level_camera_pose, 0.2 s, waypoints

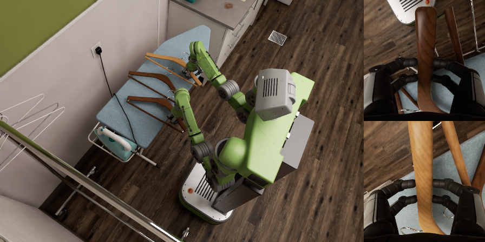R 195 1330 1045, 0 100 0, -85 0 -52, 25, tips 18 -22 129, 18 20 129, -18 20 129, -18 -21 130. L 109 1341 714, 0 100 0, -85 1 -52, 24, tips 18 21 129, 18 -19 129, -18 -19 129, -18 22 130. Camera 2257, 9 88 46, 100 -10 0
R549832511500600500415500448025t500500500i500500500m500500500r500500500 L527835428500600500415501448024t500500500i500500500m500500500r500500500

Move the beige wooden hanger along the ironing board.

R549832511500600500415500448010t500515492i500475485m500474485r500526484 L529832428501600500415501448009t500484491i500524485m500525485r500473484
